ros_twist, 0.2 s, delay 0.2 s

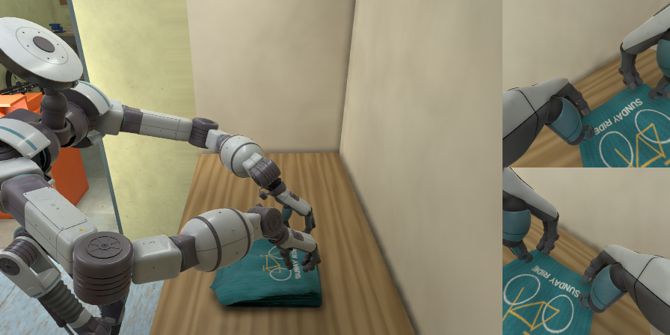R 857 -99 128, -2 12 -99, 98 22 1, 26, tips 21 35 153, 30 81 155, 6 82 155. L 851 56 126, 0 -12 -99, -100 0 0, 25, tips 21 -35 153, 30 -81 155, 6 -81 154. Base. Camera 825 -1038 994, -10 87 -48, 99 11 -1

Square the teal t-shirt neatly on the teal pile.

right_twist: {linear: {x: -0.076, y: -0.051, z: 0.051}, angular: {x: -0.11, y: -0.01, z: -0.07}}
right_gripper: {position: 0.034}
right_thumb: {thumb_x: 0.000, thumb_y: -0.007, thumb_z: 0.000}
right_index: {index_x: 0.000, index_y: 0.008, index_z: 0.000}
right_middle: {middle_x: 0.000, middle_y: 0.007, middle_z: 0.000}
left_twist: {linear: {x: -0.089, y: 0.036, z: 0.055}, angular: {x: 0.10, y: 0.03, z: 0.13}}
left_gripper: {position: 0.034}
left_thumb: {thumb_x: 0.000, thumb_y: 0.005, thumb_z: 0.001}
left_index: {index_x: 0.000, index_y: -0.008, index_z: 0.000}
left_middle: {middle_x: 0.000, middle_y: -0.004, middle_z: 0.001}
cmd_vel: {linear: {x: 0.000, y: 0.000}, angular: {z: 0.00}}
